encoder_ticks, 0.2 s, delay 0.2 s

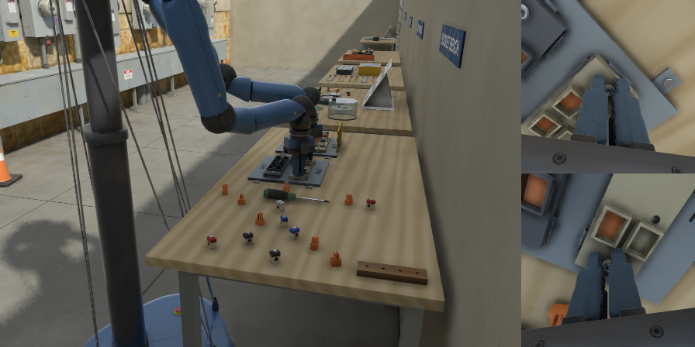R joints -19 11 83 0 -94 107, 483 -78 36, 0 1 -100, 100 3 0, 9. L joints -15 31 53 0 -84 -73, 591 74 36, 0 0 -100, 100 2 0, 9. Torso joints 818. Base. Camera -139 -1402 564, 32 88 -34, 94 -34 0
1836,2175,2992,2053,977,3268,9,1872,2400,2650,2049,1095,1213,9,818,0,0,2048

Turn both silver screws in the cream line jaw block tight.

1834,2177,2989,2050,975,3297,0,1873,2402,2647,2047,1092,1184,0,818,0,0,2048
